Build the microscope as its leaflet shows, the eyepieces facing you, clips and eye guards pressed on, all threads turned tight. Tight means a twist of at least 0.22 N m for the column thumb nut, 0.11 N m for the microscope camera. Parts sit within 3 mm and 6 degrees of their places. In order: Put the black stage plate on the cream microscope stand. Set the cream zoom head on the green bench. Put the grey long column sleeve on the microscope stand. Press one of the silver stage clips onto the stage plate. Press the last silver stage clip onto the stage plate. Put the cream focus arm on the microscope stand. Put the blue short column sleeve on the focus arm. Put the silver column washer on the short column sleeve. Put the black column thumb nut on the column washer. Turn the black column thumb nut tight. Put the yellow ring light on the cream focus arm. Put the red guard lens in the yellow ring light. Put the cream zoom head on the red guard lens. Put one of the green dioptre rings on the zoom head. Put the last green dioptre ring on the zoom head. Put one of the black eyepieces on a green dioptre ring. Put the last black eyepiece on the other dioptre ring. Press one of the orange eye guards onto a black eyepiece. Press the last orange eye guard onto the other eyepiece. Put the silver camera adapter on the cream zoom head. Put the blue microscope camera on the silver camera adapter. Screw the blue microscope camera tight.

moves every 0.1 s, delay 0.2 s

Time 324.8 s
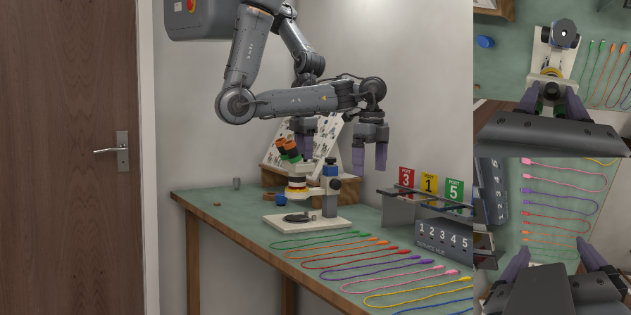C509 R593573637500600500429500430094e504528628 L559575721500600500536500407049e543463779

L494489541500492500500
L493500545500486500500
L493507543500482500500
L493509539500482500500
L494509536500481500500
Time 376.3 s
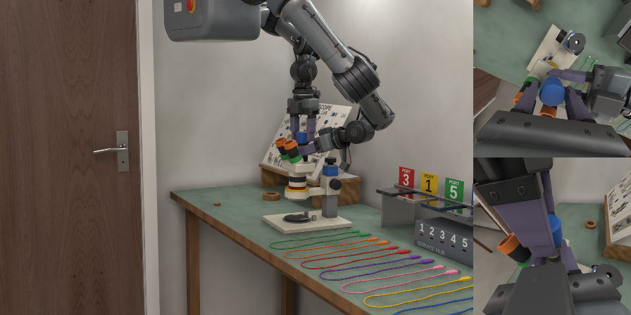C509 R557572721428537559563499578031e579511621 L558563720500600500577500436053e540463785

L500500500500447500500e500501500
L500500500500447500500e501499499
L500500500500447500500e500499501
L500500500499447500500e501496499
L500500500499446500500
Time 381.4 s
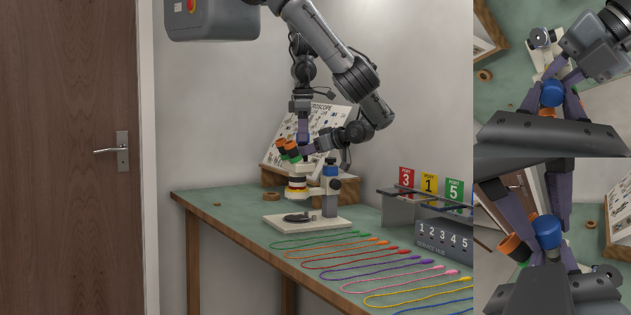C509 R557572721428538558563499578031e579511621 L558563721501600501476501403043e547444774

L499501499500530500500
L499501499499510500500
hold
hold
L499501499500518500500e499506503
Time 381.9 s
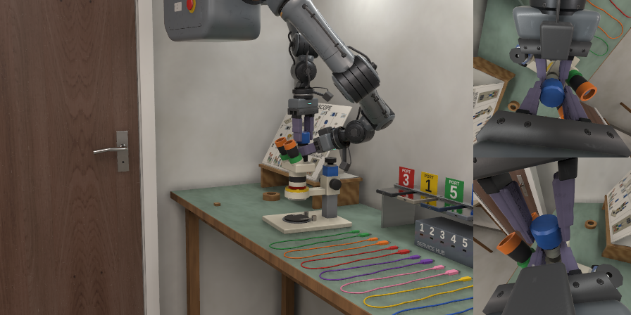C509 R557572721428538558563499578031e579511621 L558563721501600501427501431043e547443774

L499501499500536501500
L499501499500541501500e500499501
L499501499499540500500e499503503
L499500499499530500500
L499500499500520501500
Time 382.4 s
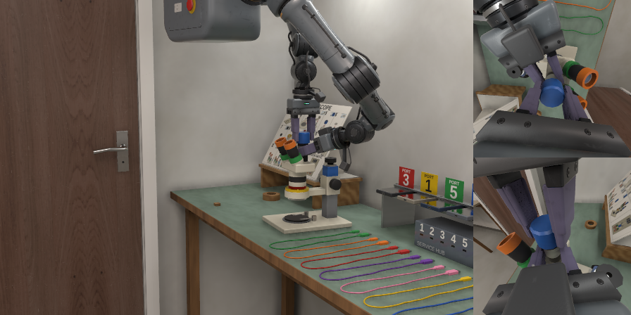C509 R557572721428538558563499578031e579511621 L558563721501600501403501475043e547443774

R500500500 L500500500500500500500
hold
hold
hold
hold
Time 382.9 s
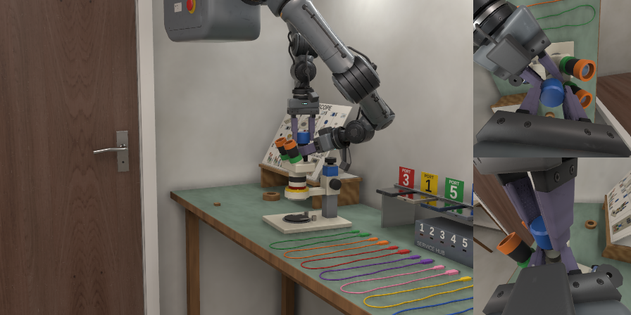C509 R557572721428538558563499578031e579511621 L558563721501600501400501492043e547443774

L500500500500502500500
L500500500500518500500e499504503
L500500500500534500500
L500500500500541500500e500498500
L500500500501543500500e500502500
L500500500501543500500
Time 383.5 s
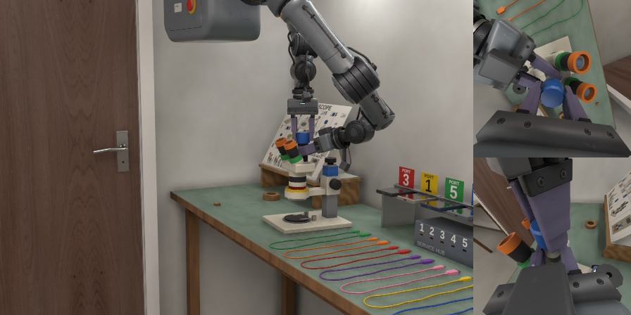C509 R557572721428537559563499578031e579512621 L558563721501600500403501526043e547443774

R500500500500499500500 L500500500500489500500e499503502
Le499503504
hold
hold
hold
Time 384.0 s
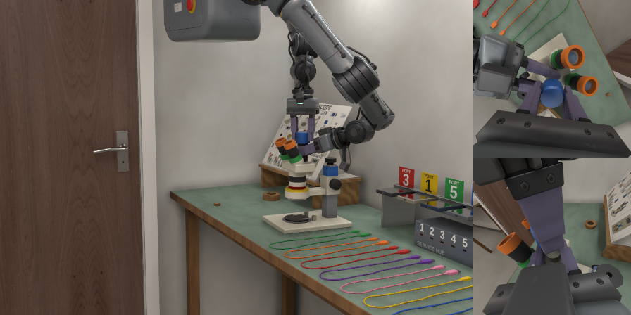C509 R557572721428537559563499578031e579511621 L558563721501600501408501539042e547444775

L500500500500520500500
L500500500500539500500e500497500
L500500500501545500500
L500500500501542500500
R500500500500500500500 L500500500500498500500
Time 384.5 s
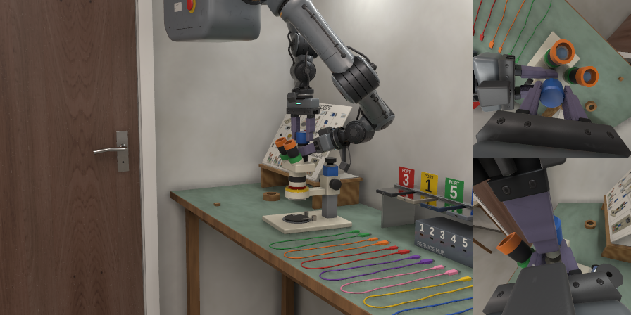C509 R557572721428537559563500577031e579511621 L558563721501600500428501570043e547443774

hold
hold
hold
hold
R500500500500500500510 L500500500500500500511
R500500500500500500506
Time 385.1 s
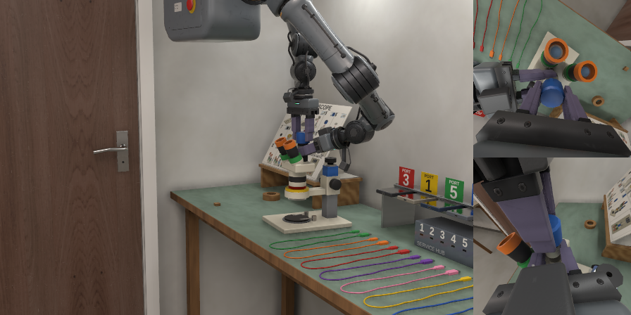C509 R557572722429537559564500577031e579511620 L558563721501600501433500574042e547442774

hold
hold
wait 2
R501500499
R507496494 L500491500
R516492487 L500478500
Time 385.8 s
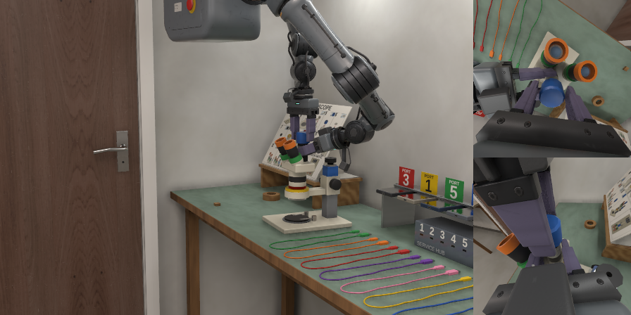C509 R557572722429537559564500577037e579511620 L558563721501600501433500574053e547442774

R524488481 L501467500
R528485478 L500461500
R530484476 L499459500
R530484475 L499459500
R527486477e515479488 L500461500
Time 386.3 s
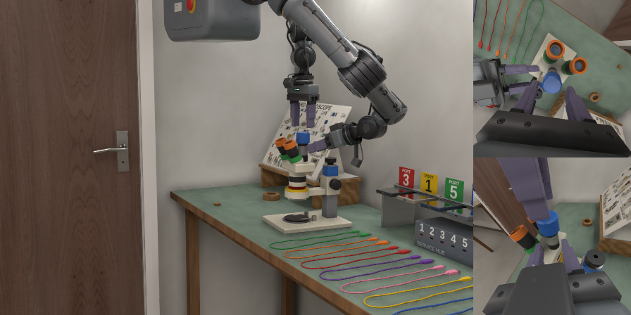C509 R567567714429538559564500577037e582507615 L558549721501600501433500574053e545432776

R524487480e516478490 L500466499
R516491487e509484493 L500478500
R506497495 L499492500
hold
hold
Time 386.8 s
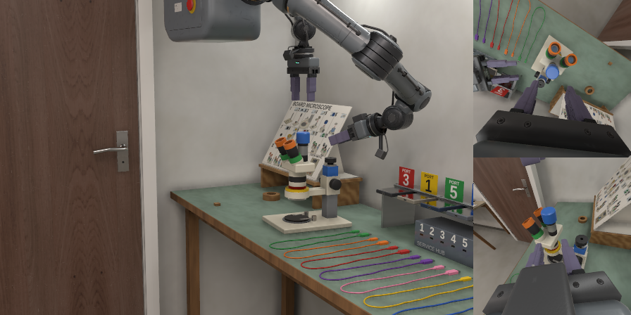C509 R580560702429538559564500577037e589497609 L558530721501600501433501574053e540419779

hold
hold
hold
hold
hold
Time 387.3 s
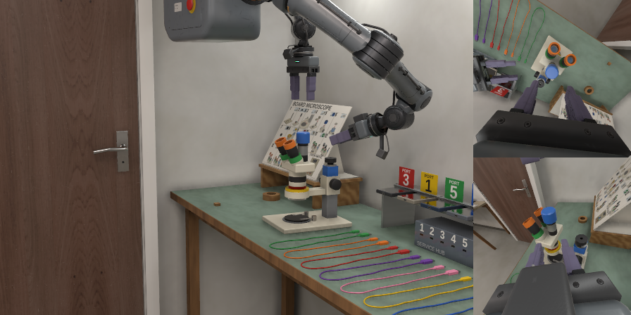C509 R580560702429537559564500577037e589496610 L557530721501600501433500574053e540419779

hold
hold
hold
hold
hold
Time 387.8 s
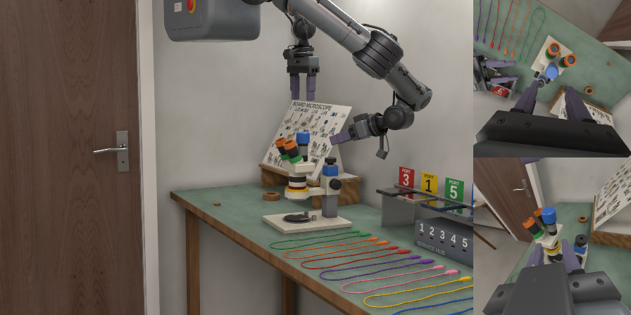C509 R580560702429537559564500577037e589496610 L557530721501600501433500574053e540419779

done
